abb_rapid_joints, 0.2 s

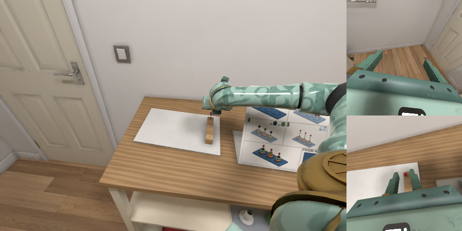R joints 66 84 -77 109 57 -78 -71, 478 -564 119, 50 -51 -70, -71 -70 0, 29. L joints 141 9 91 140 -25 -112 75, 281 573 324, 82 39 -43, 37 -92 -12, 110. Torso joints 365. Base. Head -38 38. Camera 124 -54 534, 62 -49 -61, -62 -78 0
T_ROB_R: MoveAbsJ [65.9,84.4,-76.6,108.7,57.0,-78.1,-71.5], vmax, fine, tool0;
T_ROB_R: g_MoveTo 29.1;
T_ROB_L: MoveAbsJ [140.6,8.7,90.9,139.9,-24.7,-111.6,75.1], vmax, fine, tool0;
T_ROB_L: g_MoveTo 110.0;
Set_torso [364.7];
Set_base [0.0,0.0,0.0];
Set_head [-38.4,37.8];

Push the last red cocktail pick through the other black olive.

T_ROB_R: MoveAbsJ [65.5,84.3,-76.8,108.7,56.5,-77.7,-71.1], vmax, fine, tool0;
